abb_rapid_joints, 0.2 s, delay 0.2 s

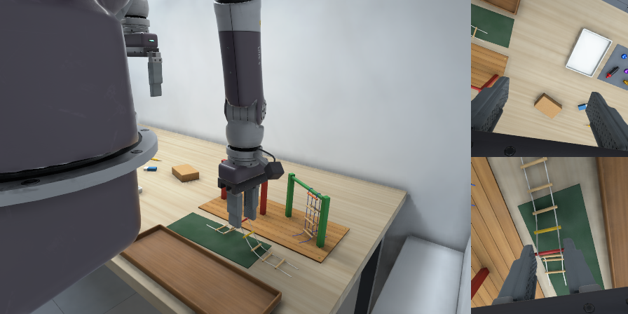R joints -10 49 31 80 0 20 -63, 469 -117 64, 1 0 -100, -96 29 -1, 34. L joints -1 32 7 91 0 50 1, 502 182 299, 0 0 -100, 0 100 0, 94. Torso joints 769. Camera -18 -352 371, 84 44 -31, 47 -88 2
T_ROB_R: MoveAbsJ [-10.1,49.2,30.8,79.5,-0.5,19.6,-62.6], vmax, fine, tool0;
T_ROB_R: g_MoveTo 34.0;
T_ROB_L: MoveAbsJ [-0.9,31.5,7.1,90.9,0.1,50.3,0.9], vmax, fine, tool0;
T_ROB_L: g_MoveTo 94.0;
Set_torso [768.8];

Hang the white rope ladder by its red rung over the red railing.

T_ROB_R: MoveAbsJ [-10.8,39.4,27.0,83.4,0.4,29.7,-52.9], vmax, fine, tool0;
T_ROB_R: g_MoveTo 29.1;
